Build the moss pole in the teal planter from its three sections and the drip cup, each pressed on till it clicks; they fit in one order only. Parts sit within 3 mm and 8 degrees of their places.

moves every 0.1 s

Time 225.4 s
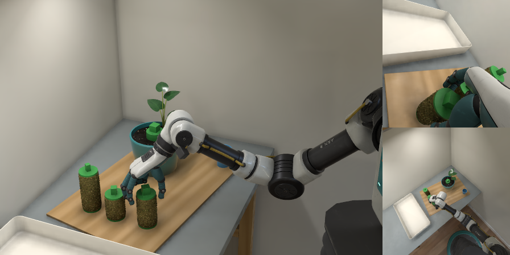C529 R466725560501600494403500474068t515506625i524588625m506590625r490540566l478539559e560707557

Rt500498500i500501500m500499500r500500501l500500501
hold
Rt500509500i500490500m500489500
Rt500510500i500489500m500488500
Ri500489500m500488500
Rt500509500i500489500m500490500
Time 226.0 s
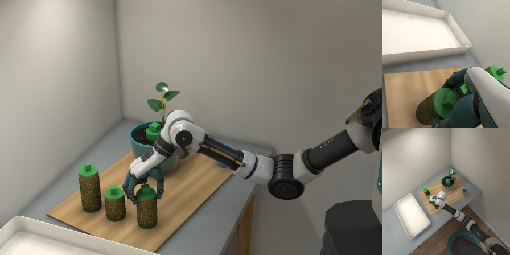C529 R465725560501600494403500474050t515513625i524578626m506578626r490540566l478539560e560707558

Rt500497500i500495500m500500499
Rt500506499i500497499m500496499r500500499l501500499
Rt502524495i499491497m500489496r500500497l501500497
Rt503541488i498483496m499482494
Rt504543486i498480495m499479493r500500497
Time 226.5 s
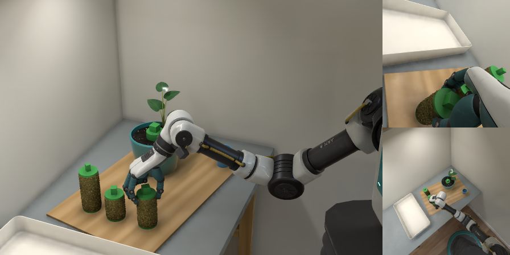C529 R465725561501600494403500474046t516515624i524576625m506577625r490540564l479539557e560707558

Rt504544485i498477494m499476492r500500497l501500497
Ri498476494r500500497
Rt503543485r500500497
Rr500500497l500500498
R501496500t503541487i497479495m500478493l500500498
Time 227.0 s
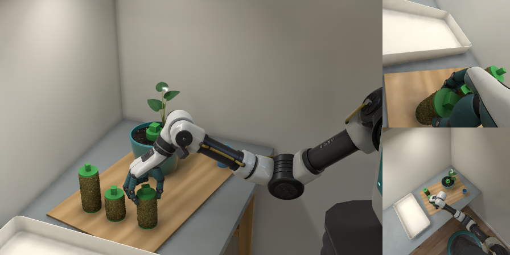C529 R465725560501600494403500474045t516515625i525575625m506576625r490540560l479539555e560707557

R501488506501503500500t503539488i497480496m500479494r500501497l500500498
R502479515501506500500t503537489i497481496m499480494l500501498
R502469527500510500500t502536490i498482496
R502463536500513500500t502534491m499481494r499501499
R502459542500515500500t502533491i498483496m500482494l500501499
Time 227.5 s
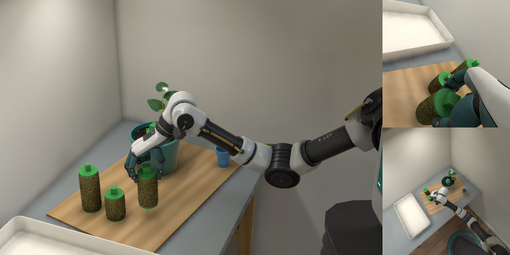C529 R466713572501600495401500489046t515515625i524575626m506576626r490541557l479540552e559702564

R503460542500515500500t502532491r500501499
R503460542500516500500t502531492i498484496m500483494r500501499l500501499
R502461541501516500500t502533491i499483496m500482494
R502461542501517500500t502537490i499482496m500481494r500502499
R502460543501517500500t503539488i498481495m500480493
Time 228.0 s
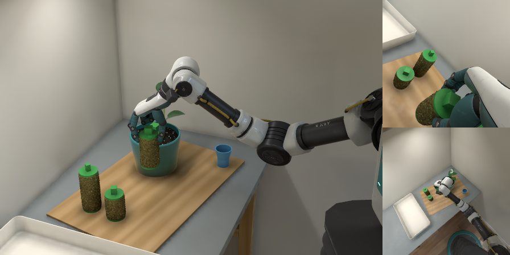C529 R466695594499600495401500517046t515514624i524575625m506575625r490543556l478541551e555691574

R503460543500517500500
R503463544501517500500
R503469547501518500500t503538489i498481496
R503478549501517500500
R503491551501515500500
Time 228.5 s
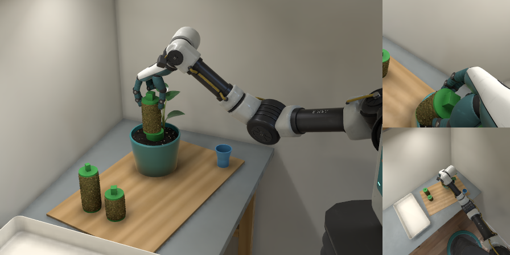C529 R466681618498600495411501545046t515514624i524575625m507575625r490543556l478541551e549676578

R504501550501513500500
R504508541501509500500t503537490i498482496m499481494
R503509528501506500500
R502506514t503536490i498483496
Rm500482494
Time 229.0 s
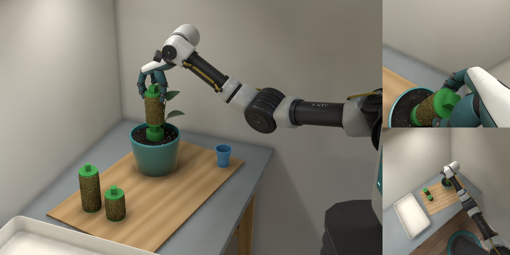C529 R467684634498600495417501555046t515514624i524575626m506575625r490543556l478541551e548669581

Rt502535491
R501498498501500501500
hold
R502498499
hold
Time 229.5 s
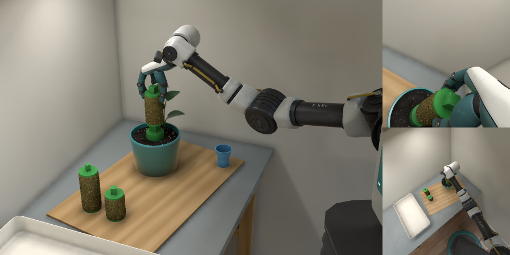C529 R467684634498600496417500555046t515514624i524575626m507575625r490543556l478541551e548670581

R502498499500501500500
R501499499
R501500499500502501500t503536490
R502501499
R502502499
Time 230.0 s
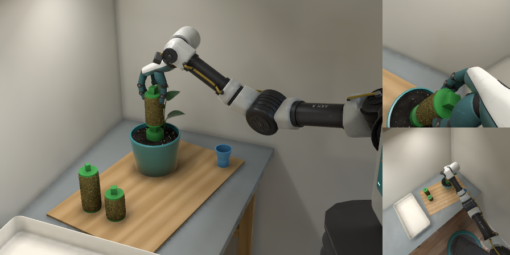C529 R467685634497600496418499557046t515514624i524575626m507575625r490543556l478541551e549671581

R502503498
R501505498
R501506498
R502505499
hold
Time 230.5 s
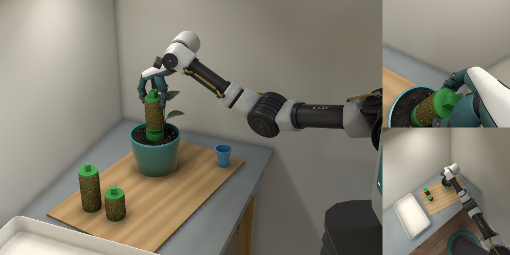C529 R467689634497600496418500557046t515514624i524575626m507575625r490543556l478541551e550673581

R502499499
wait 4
R502497498
Rt504536490i497483496
R502498498
hold
hold
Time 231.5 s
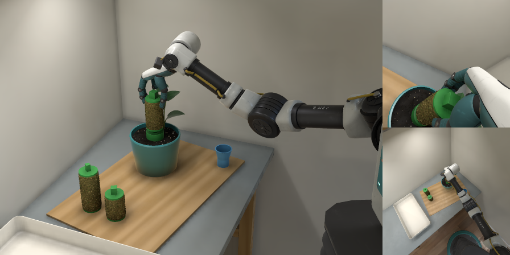C529 R467689634497600496418499557046t516514624i523575625m507575625r490543556l478541551e550673581

hold
R502503499t503537490i498482496m499481494
R502508499
R502513498
R502514498
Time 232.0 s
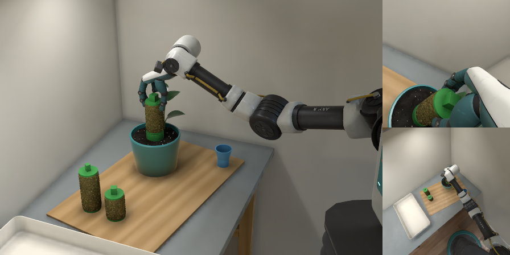C529 R467692634496600497418499557046t516514624i523575625m506575625r490543556l478541551e551675582

R502515498499500499500
R501518499
R501519499t503539489i498480495m500480494
R501520499t503540487i498479494m500479493
Rt503541487i498478494
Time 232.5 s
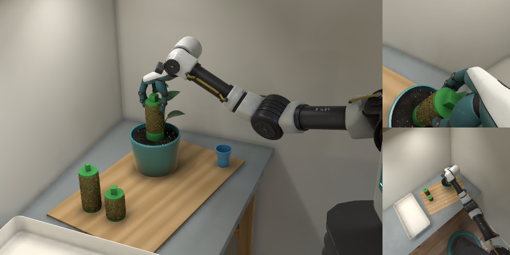C529 R467692634495600497418498557045t516515624i524575625m507575625r490543556l478541551e551675582

Rt503542486
R501519498t503544486m499478493
Rt503544485i497477494
hold
R501514498
R501504498
R501497498
R501494498t503543487i498478495
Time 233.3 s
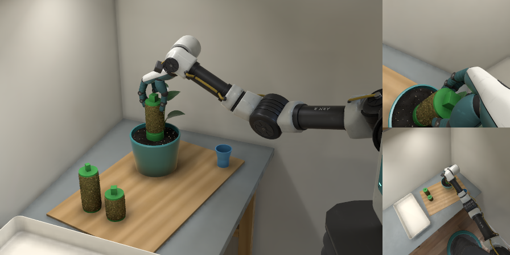C529 R467692634496600496418499557045t516515624i524575625m506575625r490543556l478541551e550674582

R502492498t503541487i498479495m499479493
Rt502540488i498481495m499481494
Rt502537490i498482496m499482495
Rt502535491i498483496m500483495
Rt502533492i498484497m500484495
